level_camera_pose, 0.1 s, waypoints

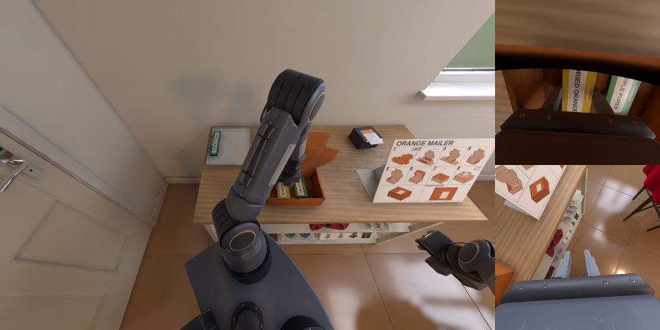R 514 521 80, 41 88 24, 50 0 -86, 24. L 169 702 395, -1 100 0, 100 1 -1, 56. Base. Head 57 53. Camera 727, 0 80 60, 100 0 0
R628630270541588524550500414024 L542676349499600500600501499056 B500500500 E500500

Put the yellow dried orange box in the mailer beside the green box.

L542677349500600500600500499070 E496500
